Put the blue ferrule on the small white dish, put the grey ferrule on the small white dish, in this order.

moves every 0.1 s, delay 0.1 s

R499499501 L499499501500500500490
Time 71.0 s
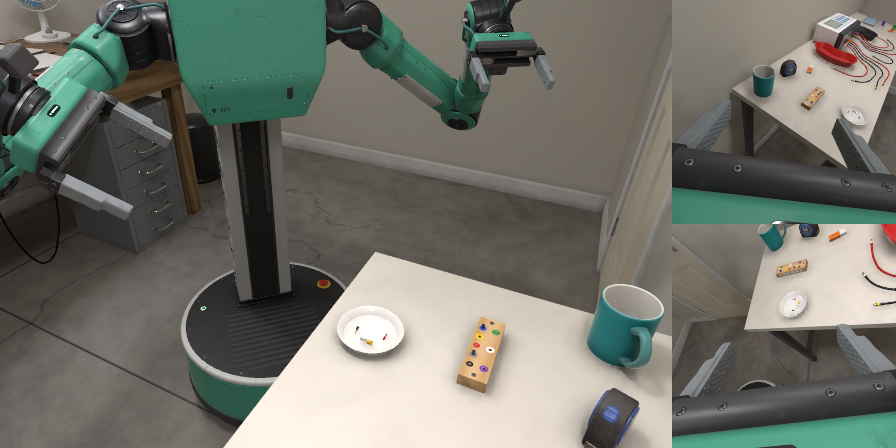C531 R443564386582557506484532407110e349588439 L580564472508539408400501492110e585611584

L497503493501500500500
L493509481502499500490
L490515469504498501500
L487520461506498501491
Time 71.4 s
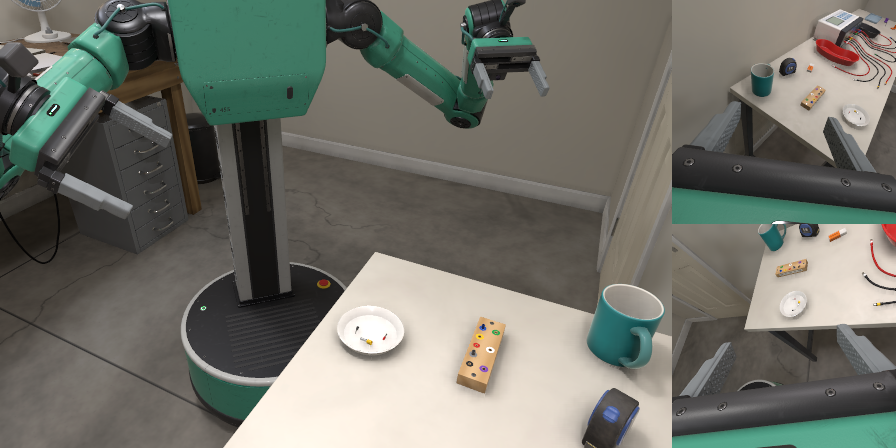C531 R443564386582557506484532407110e349588439 L577569462509543410400501490081e589608580

L486522457507498501500e517483462
L485523456508497502490e510492452
L485523456509497502500e502501444
L485523456509497502491
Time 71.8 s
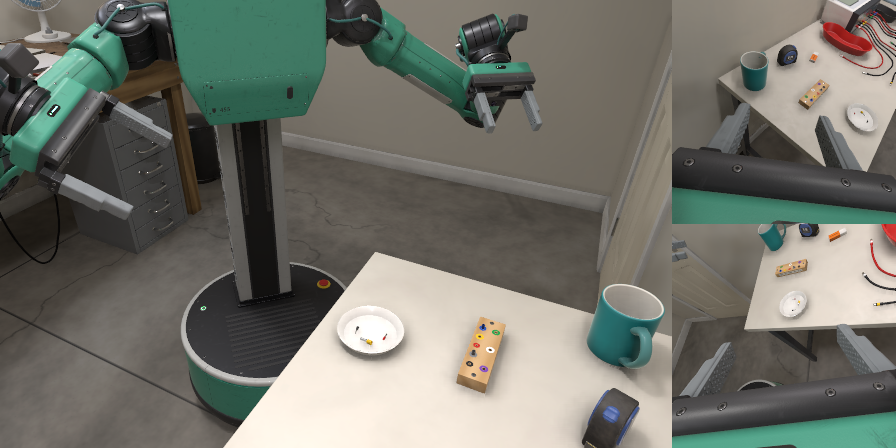C531 R443564386582557506484532407110e349588439 L572578445511552416401500487071e594604561

L485523456509497502500
L485524456510496502490
L485525456510496502500
L485525456509497501491
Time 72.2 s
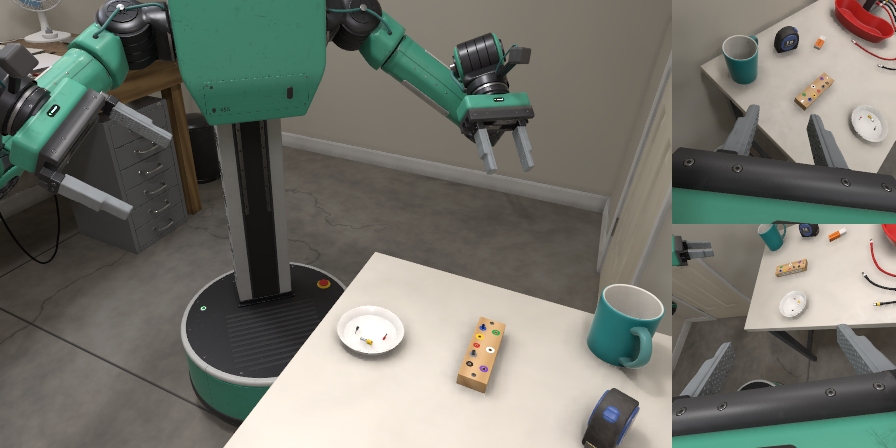C531 R443564386582557506484532407110e349588439 L566590424514565426402499481044e588607538

L485525457509497501500
L485526458509497502490
L486527459508497502500
L486529459508497502492
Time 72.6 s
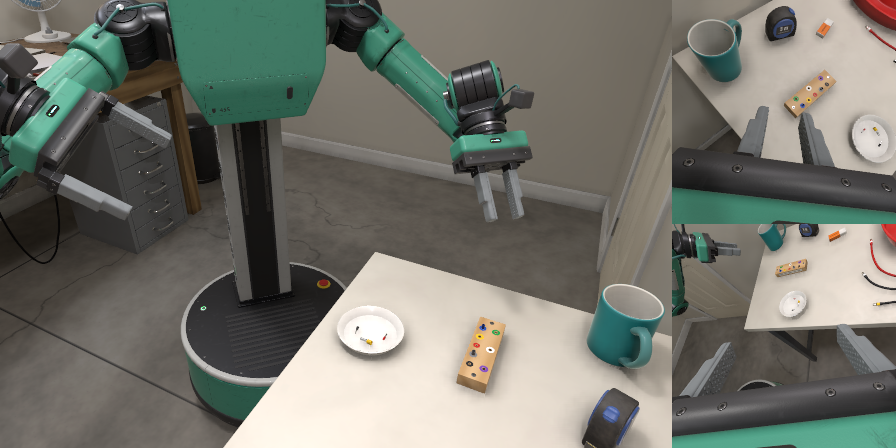C531 R443564386582557506484532407110e349588439 L561600408515574434403500477033e579608519

L487529463507498501500
L488528467505498501500
L491527474503499501500
L493525480
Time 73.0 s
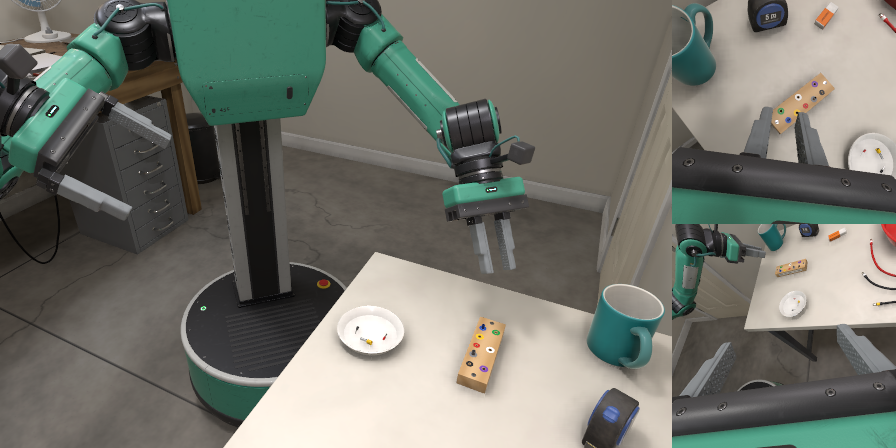C531 R443564386582557506484532407110e349588439 L556613393516579441403500474025e571608507

L495522487e496499494
L497519493e501498498
L499512498e501499500
hold
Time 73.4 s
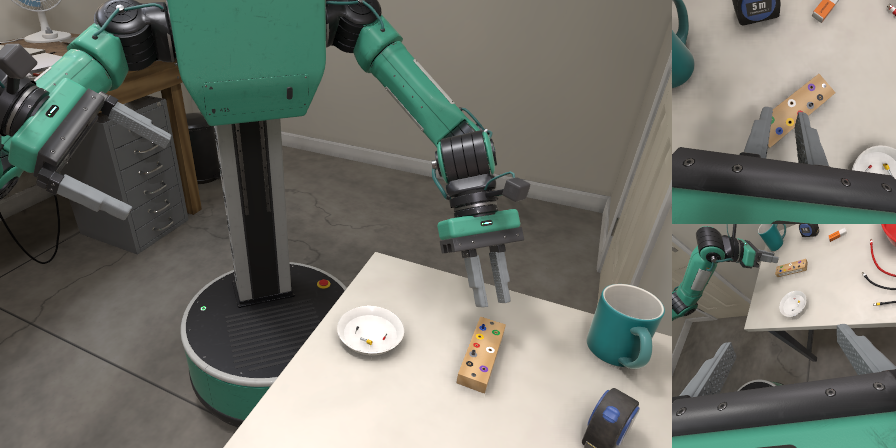C531 R443564386582557506484532407110e349588439 L555621389516580441403500474025e570608506

L500500501
hold
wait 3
L500498502
hold
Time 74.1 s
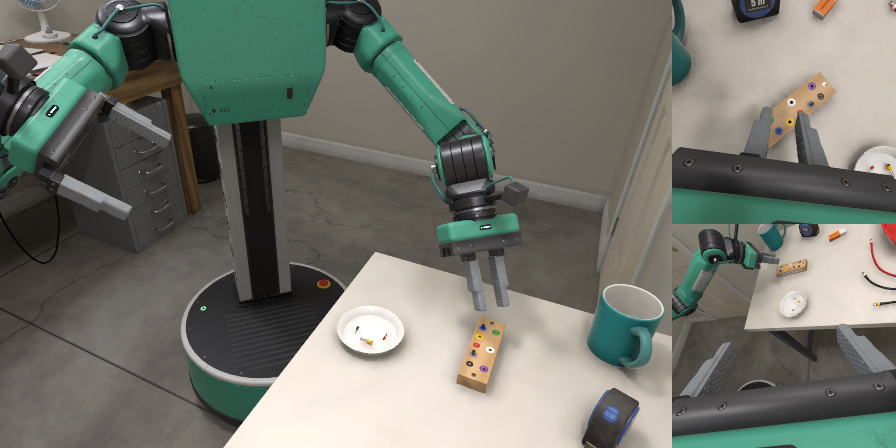C531 R443564386582557506484532407110e349588439 L555621389515579441403500475025e570608506

hold
L500500501500500500497
L500507503
L500514504500500500497
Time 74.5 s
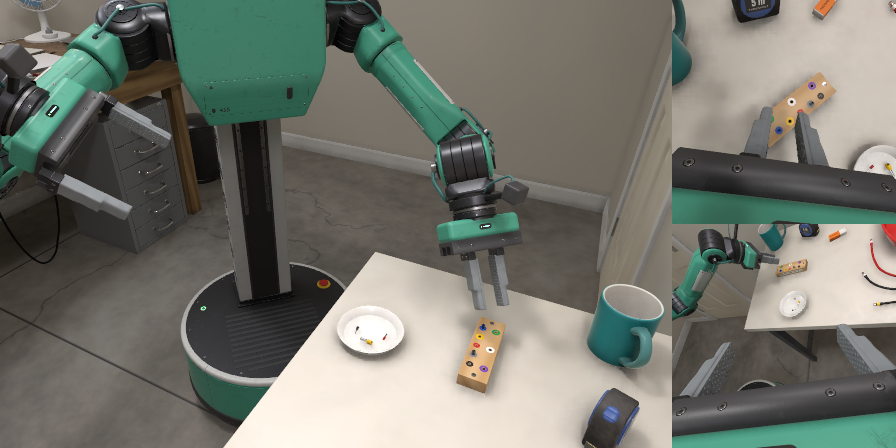C531 R443564386582557506484532407110e349588439 L555621389515579441403500474022e570608507

L500517504
L500515502
L499514502
L499511501
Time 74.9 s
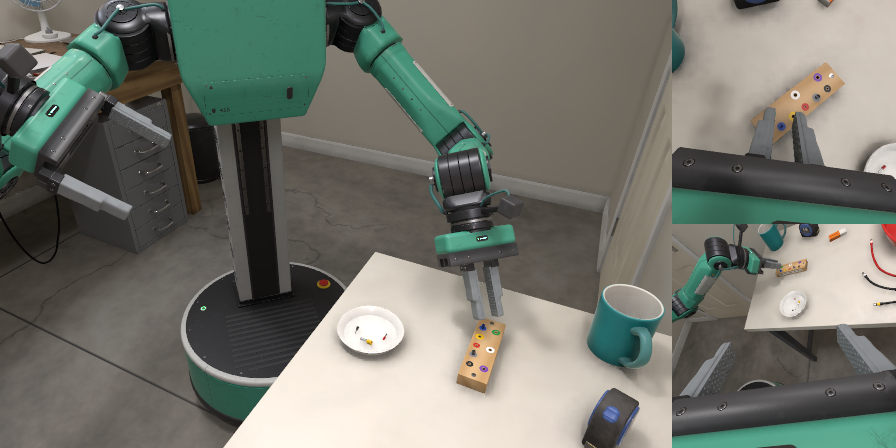C531 R443564386582557506484532407110e349588439 L555628390515580441403500474019e570611509

L500508501
L500505501
hold
L500500501
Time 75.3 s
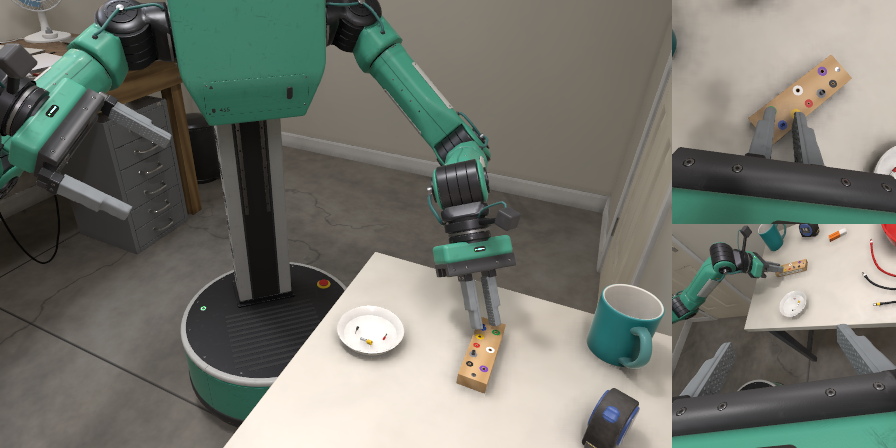C531 R443564386582557506484532407110e349588439 L555632390515579441403500474019e569612510

L500500501500500500487
hold
hold
hold
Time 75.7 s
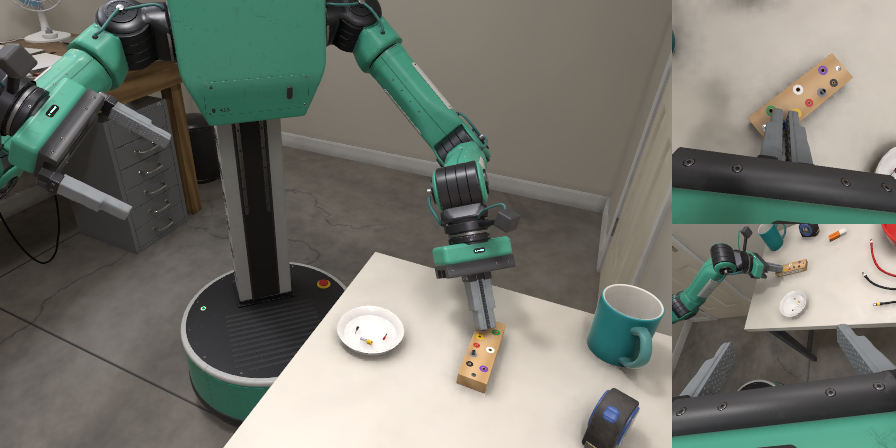C531 R443564386582557506484532407110e349588439 L554632390515580441403500474004e569612510

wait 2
L500493501
L500487501
L501482501
L498481501
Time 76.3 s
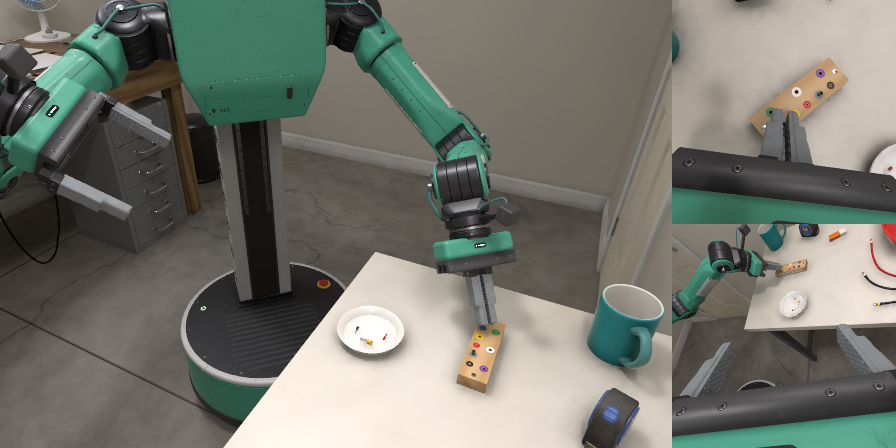C531 R443564386582557506484532407110e349588439 L555627390515580441403500474004e570610509

L485482502499501500500
L470486503500504500500
L459491504500507500500
L454494504500509500500
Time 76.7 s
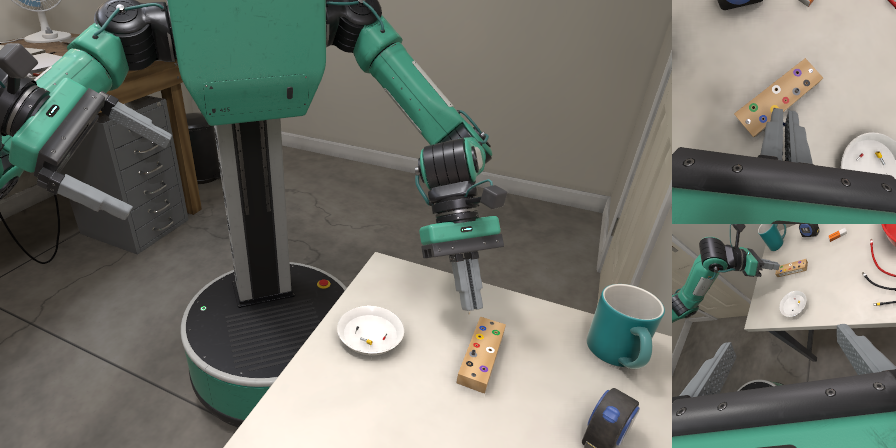C531 R443564386582557506484532407110e349588439 L544622391512579440402500480004e568610506

L452498504500510500500
L453501503500510500500
L458504503500509500500e483507492
L463505504500507500500
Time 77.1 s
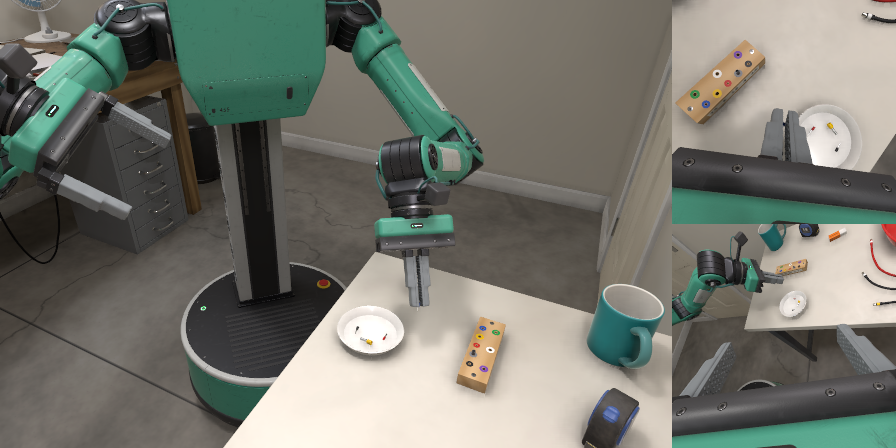C531 R443564386582557506484532407110e349588439 L524623391504579439400500493004e562612502

L470507503500504500500
L476509503500502500500
L483511502
L490510502
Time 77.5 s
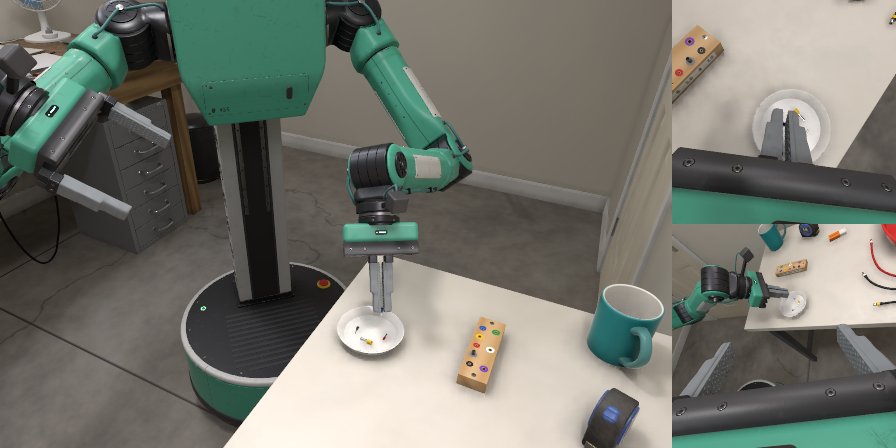C531 R443564386582557506484532407110e349588439 L513627392502579439400501498004e557615501

L496506502
L499502501
hold
hold
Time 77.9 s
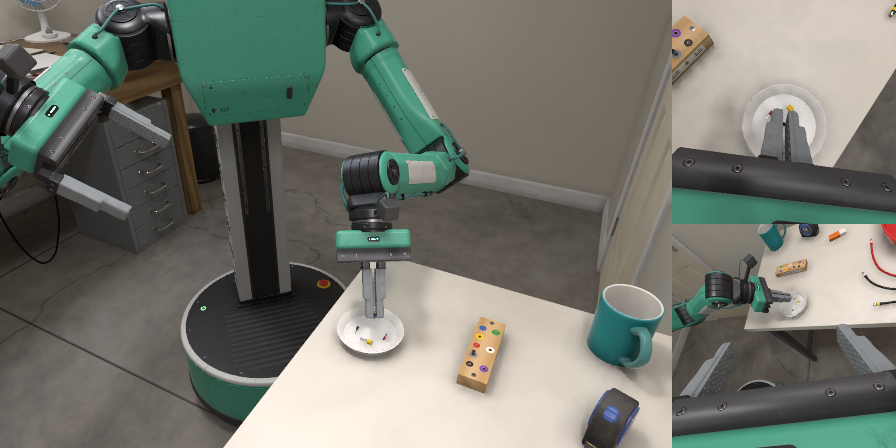C531 R443564386582557506484532407110e349588439 L512629392502579439400500497004e556615501

L500503503
L500508504
L500510503
L501508502
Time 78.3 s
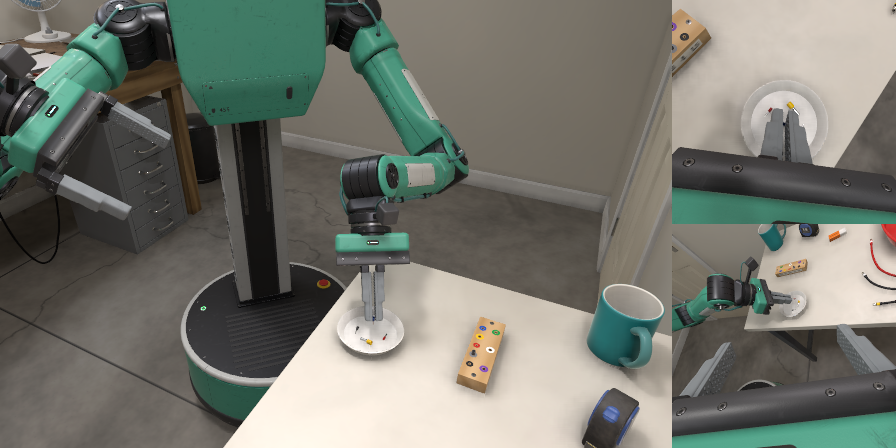C531 R443564386582557506484532407110e349588439 L512632393502579439400500498004e556617502

L501506501
L501504501500500500513
L500502501
hold
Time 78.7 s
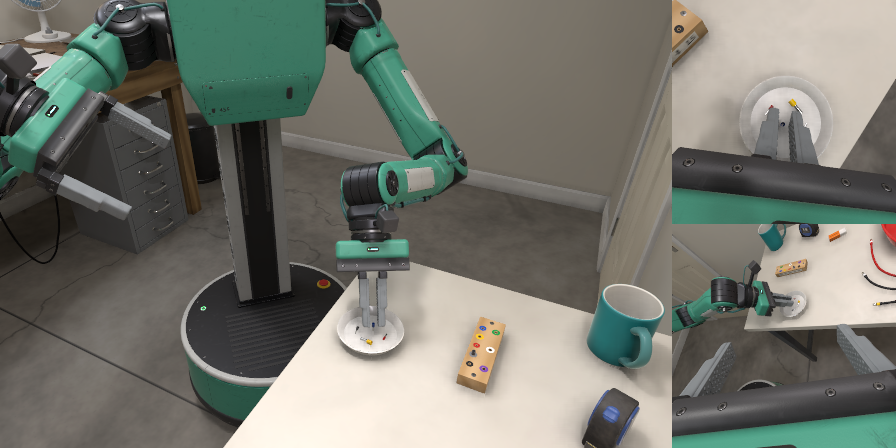C531 R443564386582557506484532407110e349588439 L512634393502580439400500498017e556617503

hold
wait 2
L503488500
L507478498
L520474492499497500500
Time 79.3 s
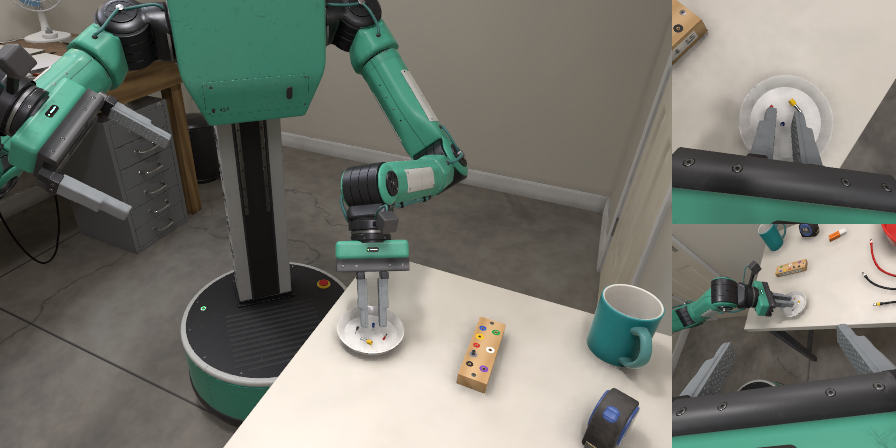C531 R443564386582557506484532407110e349588439 L513630392502579439400500498017e557616502

L533478486500494500503
L543483481500492500500
L546489479500491500500
L544494481500492500500e512481492
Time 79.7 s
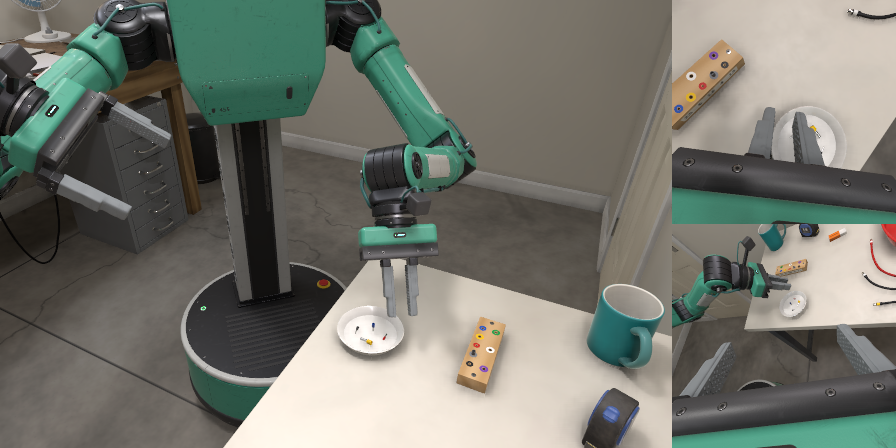C531 R443564386582557506484532407110e349588439 L527623386507579440401500489020e561609498

L539497483499493500500e513481493
L534500486499495500500
L528503488500497500500
L520506491
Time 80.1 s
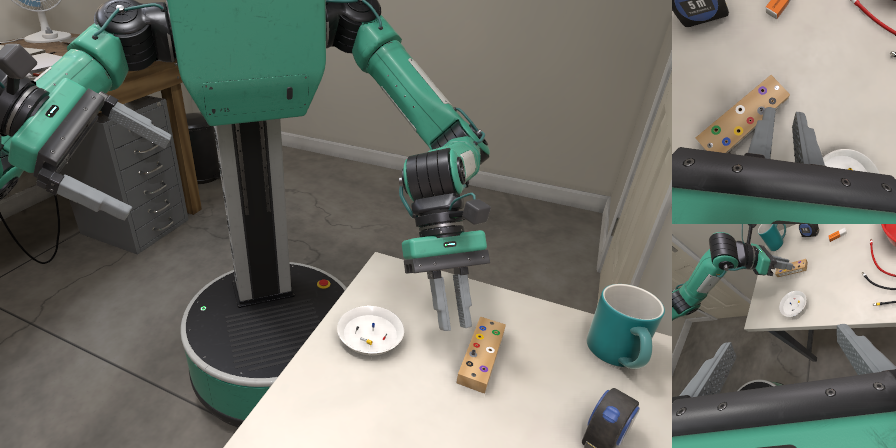C531 R443564386582557506484532407110e349588439 L543623379512579441402500480020e565604497

L513508495
L506506499
hold
hold
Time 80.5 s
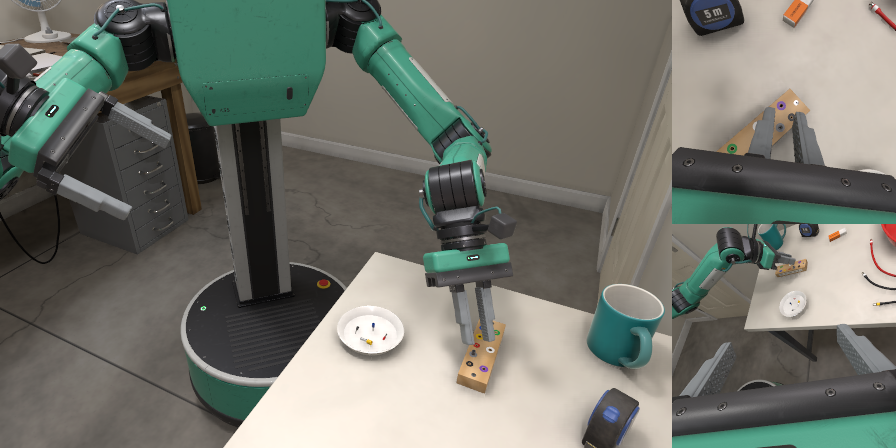C531 R443564386582557506484532407110e349588439 L548626376513579441402500479020e565603497

L500504502
L500510502500500500497
L500512502
L500509501
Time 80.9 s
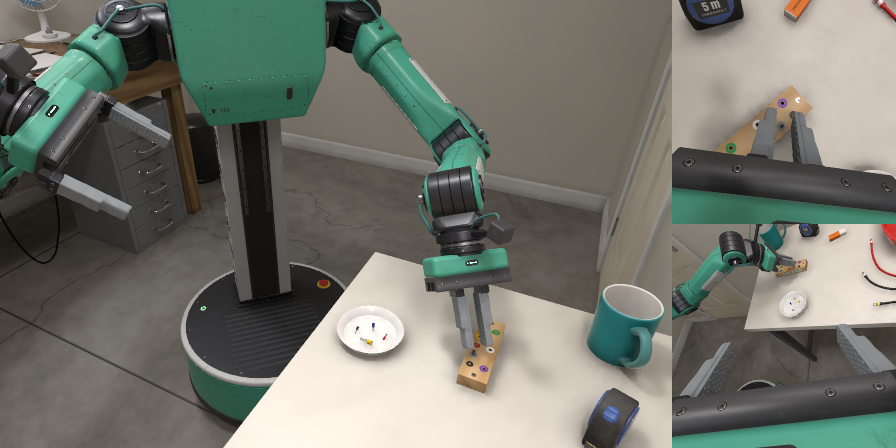C531 R443564386582557506484532407110e349588439 L548629377513579441402501479017e565605497

L500507501
L500505501
hold
hold
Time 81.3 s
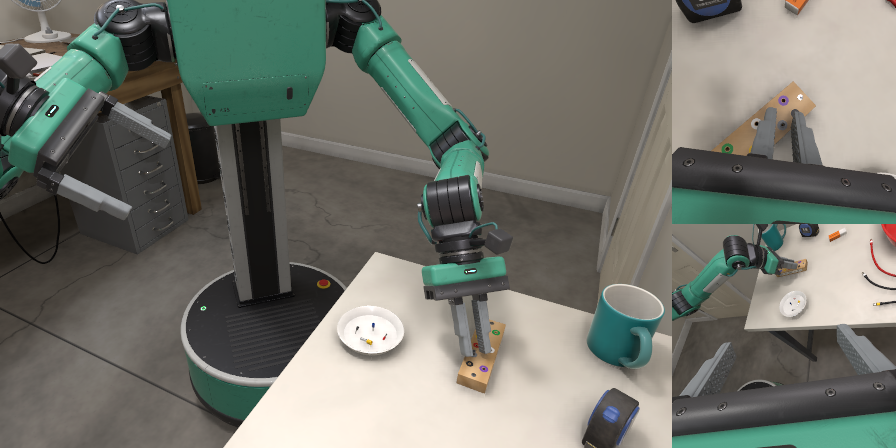C531 R443564386582557506484532407110e349588439 L548632376513579441402501479017e564606498

L500499501499500500490
hold
hold
L501499502500500500497
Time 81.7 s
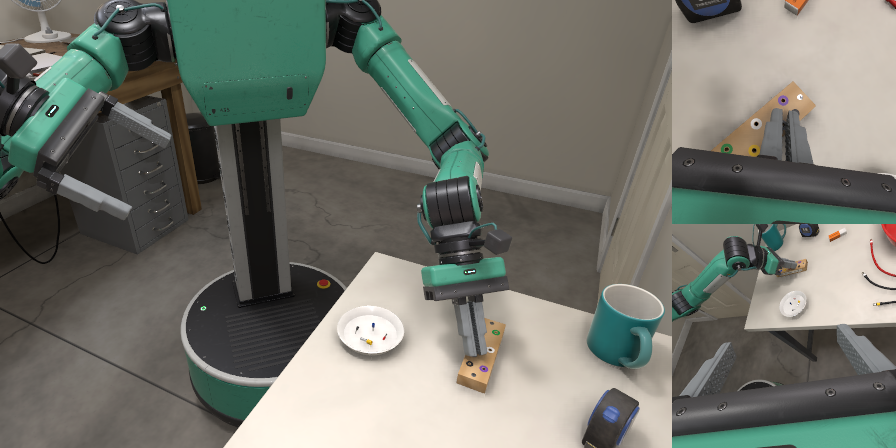C531 R443564386582557506484532407110e349588439 L547632376513579440402500479005e564606498

hold
L500499501
L500499501500500500509
hold
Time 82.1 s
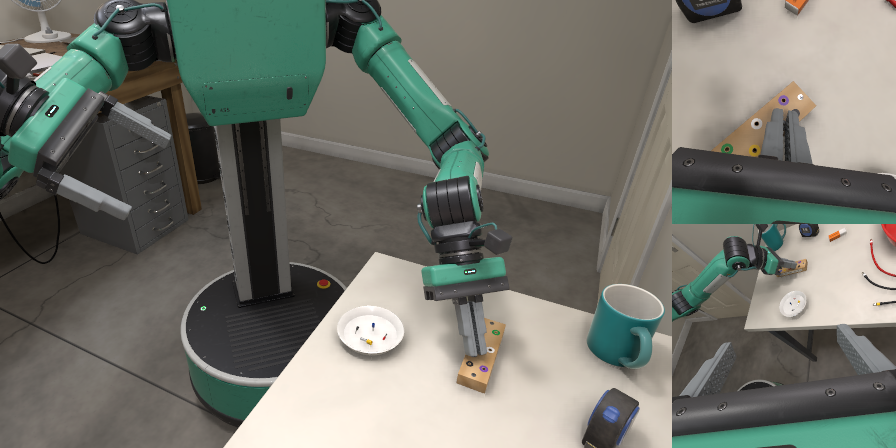C531 R443564386582557506484532407110e349588439 L548632376513579440402500479004e564606498

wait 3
L500494501
L500488501
L500482501
L498481503
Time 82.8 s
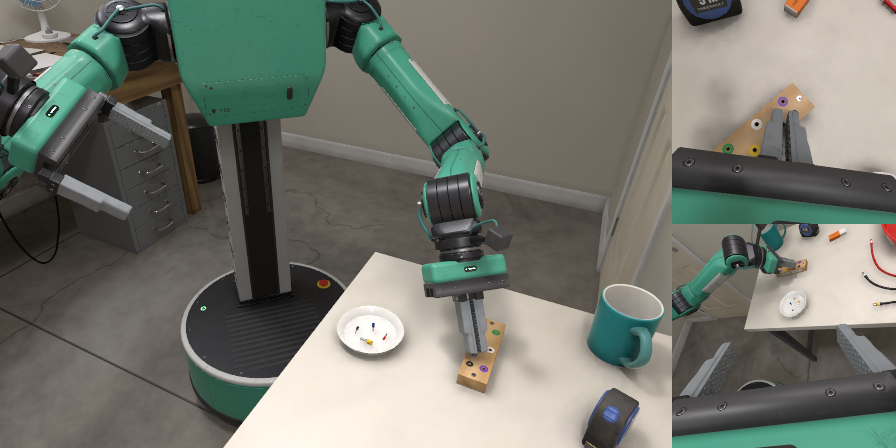C531 R443564386582557506484532407110e349588439 L547629376513579440402500479004e565604497

L488482509500501500500
L475485516500503500500
L465490521501505500500
L461494524501507500500
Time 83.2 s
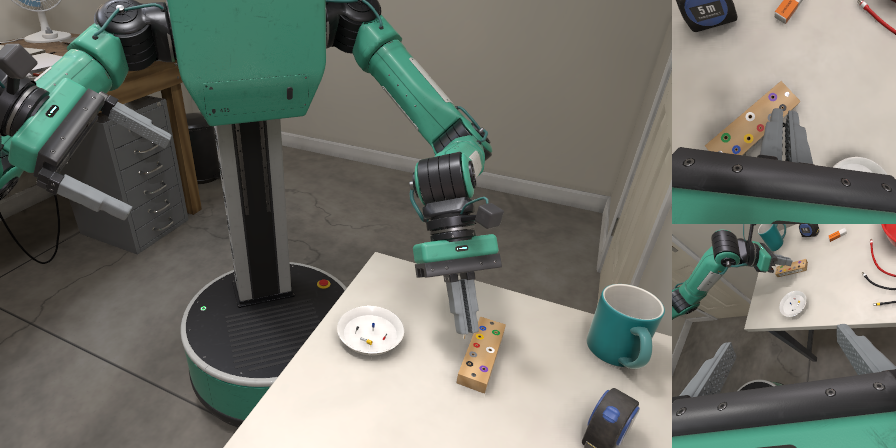C531 R443564386582557506484532407110e349588439 L540622381511579440402501482004e565605498

L459498525500508501500
L459502524500508501500
L463504522500507500500
L468505519500506500500
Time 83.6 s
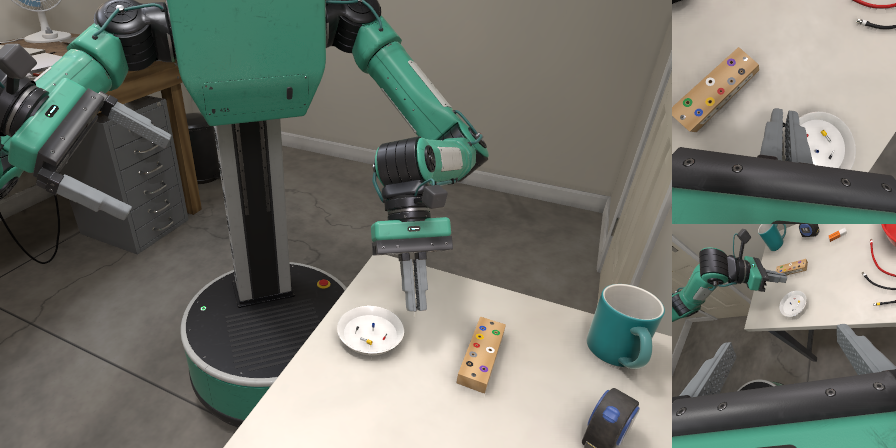C531 R443564386582557506484532407110e349588439 L521622391504579439400500494004e564609501

L474507516500504500500
L479509514
L485511510
L491510506
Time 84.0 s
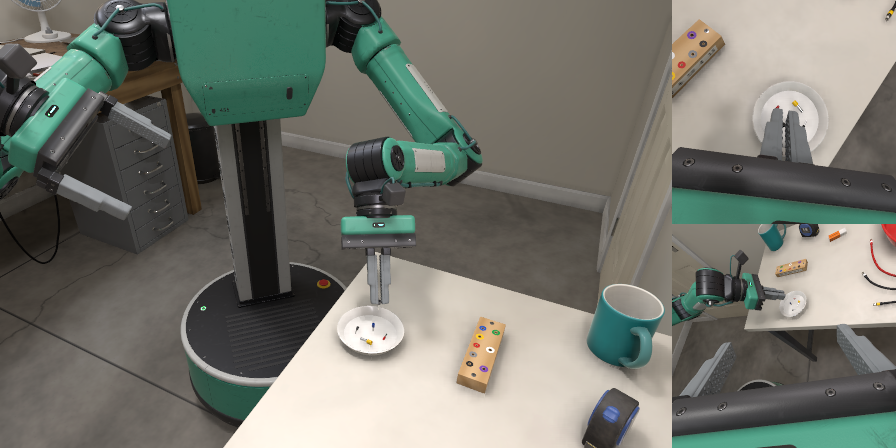C531 R443564386582557506484532407110e349588439 L512626397502579439400500498004e562612502

L496506503
hold
hold
hold
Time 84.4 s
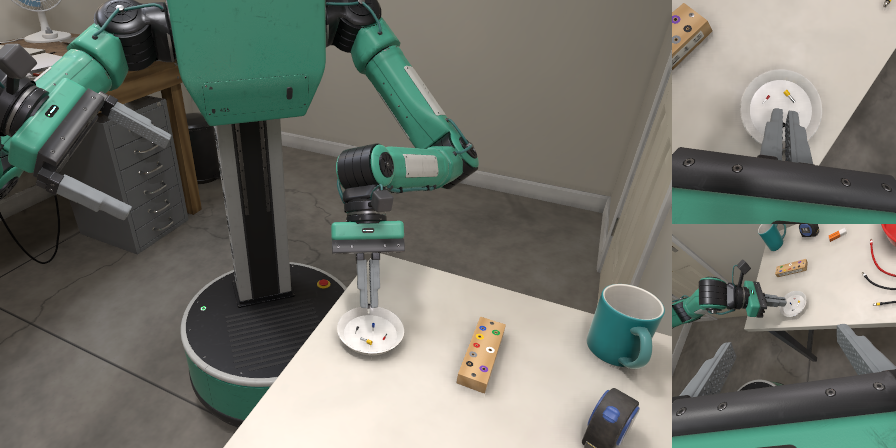C531 R443564386582557506484532407110e349588439 L510628397502579439400500498004e561613503

hold
hold
L502499501
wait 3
L499504502
L499509503
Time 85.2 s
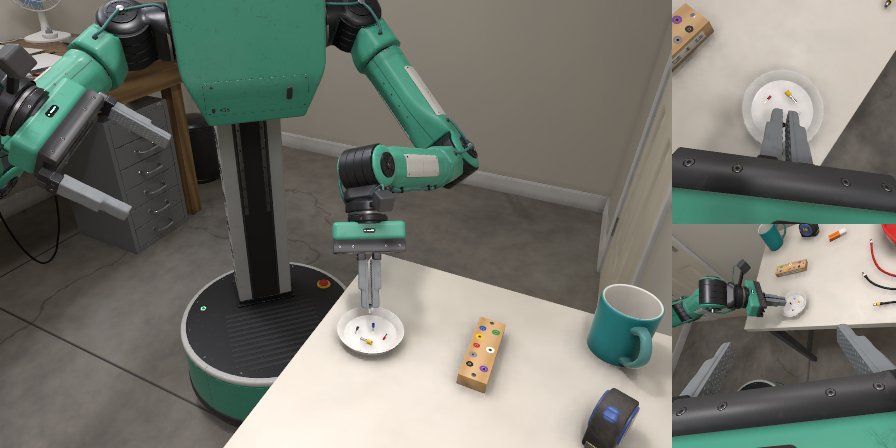C531 R443564386582557506484532407110e349588439 L511628397502579439400500498004e561614503

L499510503
L500508502
L500506502
L500504502500500500512
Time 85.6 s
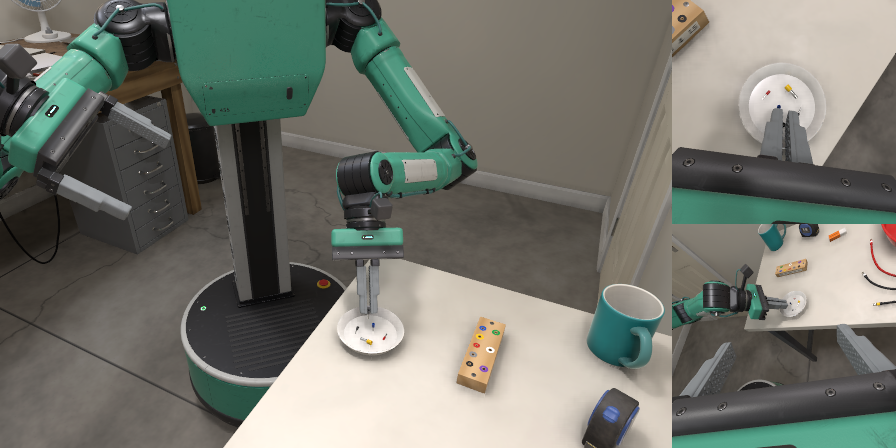C531 R443564386582557506484532407110e349588439 L510632398502579439400500498004e561615505

L500502501
hold
hold
hold
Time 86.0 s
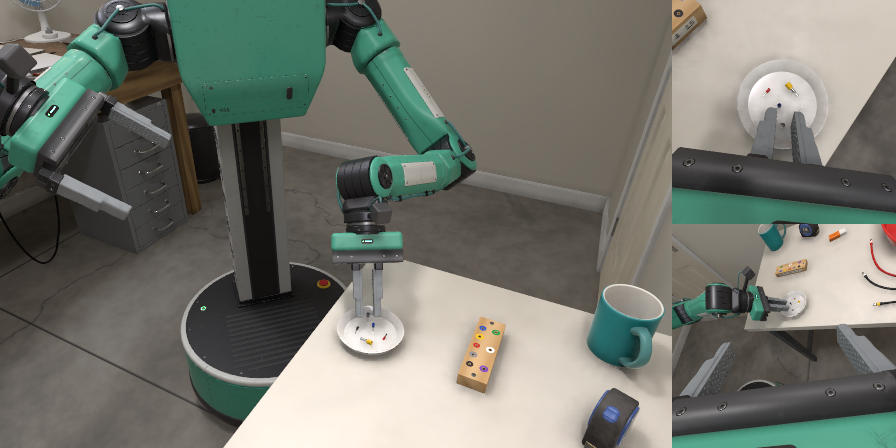C531 R443564386582557506484532407110e349588439 L510633398502579439400500498016e561615505

hold
L501485502
L501471504500500500531
L501460508e502490491
L500457512500500500540
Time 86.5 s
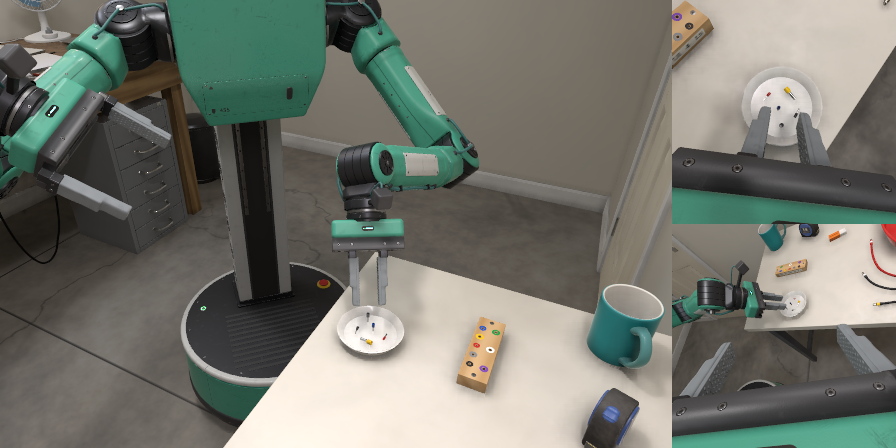C531 R443564386582557506484532407110e349588439 L511623399502579439400501498048e562613503

L500458515500500500531
L500463517500500500540
L500470517500500500531
L501476515
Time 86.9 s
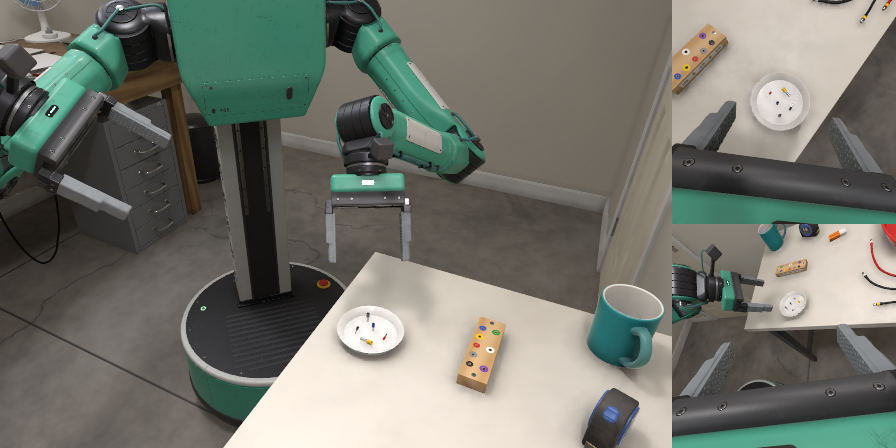C531 R443564386582557506484532407110e349588439 L510608406502579439400500498110e564608500

L501486510
hold
L500499501
hold
